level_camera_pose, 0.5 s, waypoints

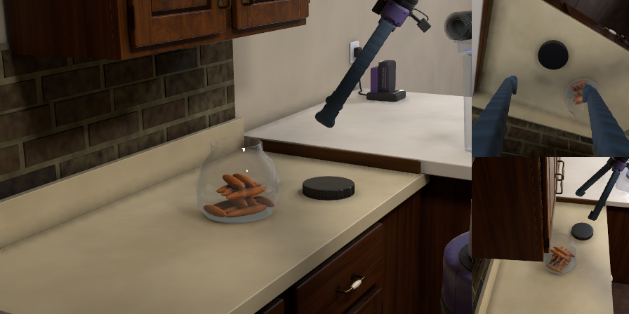R 221 381 1923, -53 84 12, -22 0 -98, 190. Camera 1507, -1 25 97, 100 3 0
R555595731447584512478500402190

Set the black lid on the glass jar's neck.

R555626731
